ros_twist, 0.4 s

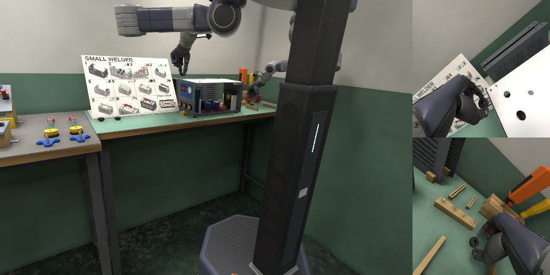R 488 -366 859, 0 0 -100, 100 -1 0, 23, tips 15 20 124, 16 73 125, 6 44 74, -9 40 66, -21 39 59. L 468 152 1029, 0 0 -100, -100 1 0, 11, tips 15 -29 124, 15 -65 125, 7 -45 63, -10 -43 56, -22 -42 51. Base. Camera -550 689 1104, 78 -53 -34, -55 -83 5

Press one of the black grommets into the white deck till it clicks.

right_twist: {linear: {x: 0.001, y: -0.002, z: -0.001}, angular: {x: 0.00, y: 0.00, z: 0.00}}
right_gripper: {position: 0.024}
right_thumb: {thumb_x: 0.000, thumb_y: 0.000, thumb_z: 0.000}
right_index: {index_x: 0.000, index_y: 0.000, index_z: 0.000}
right_middle: {middle_x: 0.000, middle_y: 0.000, middle_z: 0.000}
right_ring: {ring_x: 0.000, ring_y: 0.000, ring_z: 0.000}
right_little: {little_x: 0.000, little_y: 0.000, little_z: 0.000}
left_twist: {linear: {x: -0.005, y: -0.138, z: -0.016}, angular: {x: 0.00, y: 0.00, z: 0.00}}
left_gripper: {position: 0.000}
left_thumb: {thumb_x: 0.000, thumb_y: 0.000, thumb_z: 0.000}
left_index: {index_x: 0.000, index_y: 0.000, index_z: 0.000}
left_middle: {middle_x: 0.000, middle_y: 0.000, middle_z: 0.000}
left_ring: {ring_x: 0.000, ring_y: 0.000, ring_z: 0.000}
left_little: {little_x: 0.000, little_y: 0.000, little_z: 0.000}
cmd_vel: {linear: {x: 0.000, y: 0.000}, angular: {z: 0.000}}
